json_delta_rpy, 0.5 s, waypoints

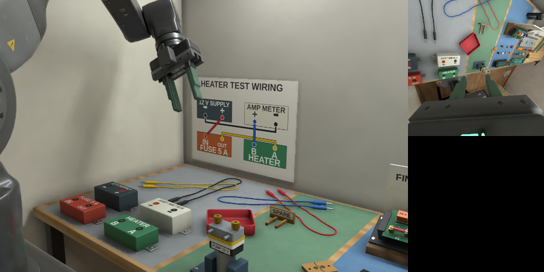R 567 154 260, -23 -54 -81, 26 -84 48, 44. Base. Camera -28 -394 347, 75 63 -20, 64 -77 0

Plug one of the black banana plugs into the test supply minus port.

{"arm": {"position": {"x": 23.6, "y": 54.4, "z": -118.0}, "rotation": {"roll": 18.0, "pitch": 15.9, "yaw": -22.0}}}
